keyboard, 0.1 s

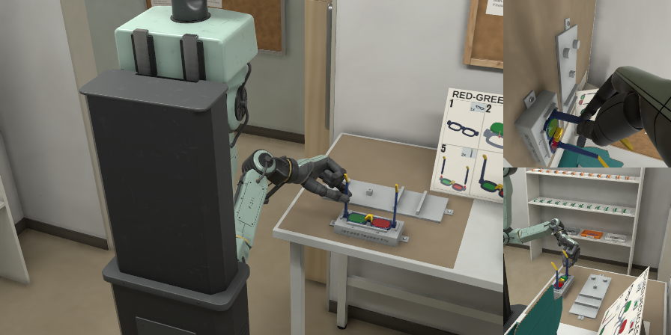R 205 978 1459, 81 50 -31, 37 -4 93, 0, tips 20 47 148, 22 69 150, 9 53 78, -14 51 69. Base. Camera 1078, -2 52 86, 100 4 0

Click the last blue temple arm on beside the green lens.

> f2
